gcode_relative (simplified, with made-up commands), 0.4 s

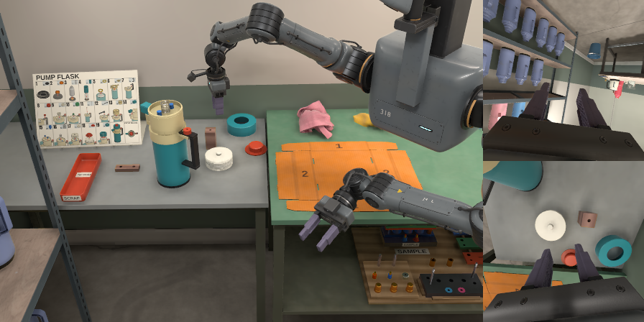R 264 -655 955, 0 0 -100, -49 -87 0, 41. L 537 20 924, 92 0 -39, 0 100 0, 49. Base. Camera 1351 629 1876, -56 -60 -57, -72 69 -3

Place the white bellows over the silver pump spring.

T1 G91 G1 X24.2 Y19.8 Z-93.3 A-0.1 B-0.3 C-0.5 S40.6
